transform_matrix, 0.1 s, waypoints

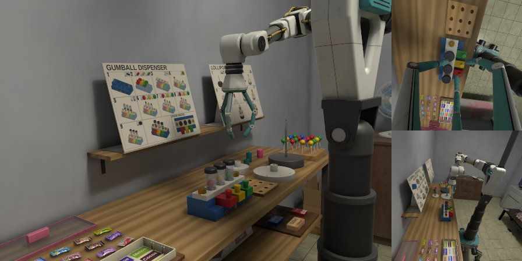R 392 -35 1040, 0 0 -100, -98 19 0, 50, tips 0 -31 199, 27 16 199, -27 16 199. Base. Camera -308 808 1235, 72 -68 -16, -69 -72 -4
matrix: -0.186 -0.982 -0.004 0.392 -0.982 0.186 0.001 -0.035 0.000 0.004 -1.000 1.040; gripper: 0.050; thumb: 0.000 -0.031 0.199; index: 0.027 0.016 0.199; middle: -0.027 0.016 0.199
base: 0.000 0.000 0.000

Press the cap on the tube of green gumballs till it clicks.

done
